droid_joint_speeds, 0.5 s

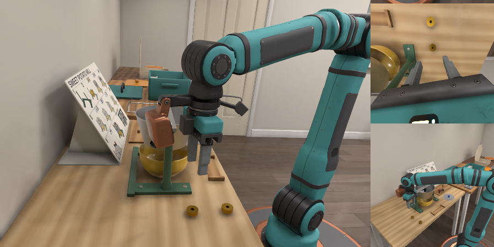R joints -26 -12 116 0 77 11, 478 203 143, 0 -1 -100, -27 96 -1, 52. Camera 575 724 425, -11 -93 -34, -99 9 8

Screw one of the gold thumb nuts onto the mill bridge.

[0.00, 0.06, 0.19, 0.00, -0.25, 0.00, 0.53]
